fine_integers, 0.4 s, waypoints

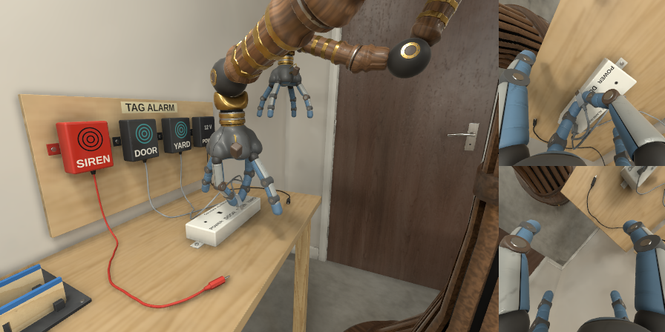R 584 43 292, 1 3 -100, 95 30 2, 195, tips 0 -110 179, 109 0 179, 0 109 179, -109 0 179. L 375 436 93, 2 -6 -100, -20 98 -6, 10, tips 0 14 179, 118 0 177, -1 -15 179, -117 0 177. Base. Camera -78 767 302, 75 -62 -23, -64 -77 -1
58382,4274,29178,-18539,-25284,-468,19540,0,-10957,17893,10939,1,17899,4,10938,17899,-10938,3,17899,37499,43628,9302,-3202,31049,-900,961,0,1412,17898,11753,0,17662,-141,-1509,17919,-11737,-2,17671,0,0,0

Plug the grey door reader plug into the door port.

58481,4365,29139,-18539,-25282,-453,19540,0,-10956,17894,10935,1,17900,4,10936,17900,-10936,3,17900,40878,44998,9083,4456,29799,-3047,0,100,-441,16767,11582,0,17646,-131,1290,16120,-11622,-1,17680,0,-15,3
